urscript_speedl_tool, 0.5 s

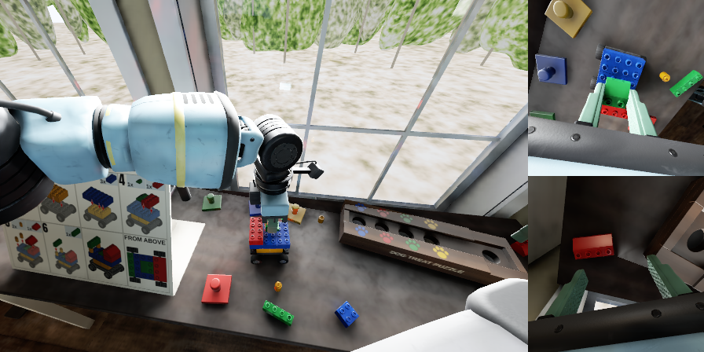R 659 420 263, 0 100 -2, -93 -1 -38, 81. L 18 373 259, 1 100 1, 4 0 -100, 30. Base. Camera 1291, 0 67 74, 100 0 0

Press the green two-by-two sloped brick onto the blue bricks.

speedl(in_tool([0.029, -0.061, 0.017, -0.01, 0.00, 0.15]), a=5) # right
rq_move(66) # right
speedl(in_tool([0.000, 0.000, 0.000, 0.00, 0.00, 0.00]), a=5) # left
rq_move(255) # left
set_base([0.000, 0.000, 0.000])
